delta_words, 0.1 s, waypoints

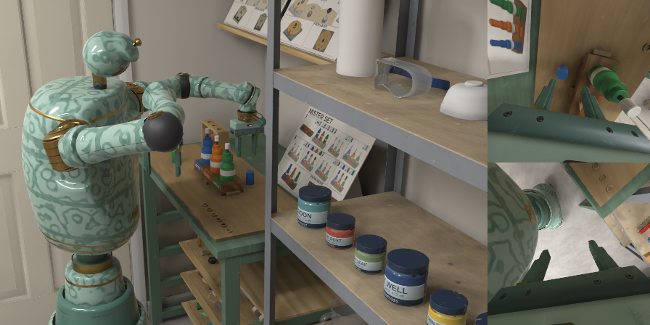R -227 639 1655, 1 100 -2, 99 -1 -13, 74. L 8 739 2097, -2 100 -1, -91 -2 -41, 48. Base. Camera 873, 0 35 94, 100 0 0

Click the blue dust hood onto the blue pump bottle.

R left 1 tipaway 0 L right 8 down 38 away 5 tipright 1 B500500500
